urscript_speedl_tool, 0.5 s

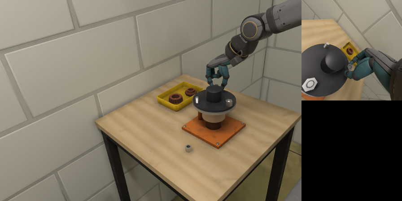R 164 375 676, 0 100 -1, -68 1 74, 12, tips 12 23 104, 13 58 105, 6 38 54. Base. Camera 504, -6 51 86, 99 12 0

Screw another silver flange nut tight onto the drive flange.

speedl(in_tool([-0.001, 0.005, -0.002, -0.01, -0.01, -1.71]), a=5)
rq_move(212)
set_thumb([0.002, -0.001, 0.002])
set_index([0.000, -0.003, 0.000])
set_middle([-0.002, -0.003, 0.012])
set_base([0.000, 0.000, 0.000])
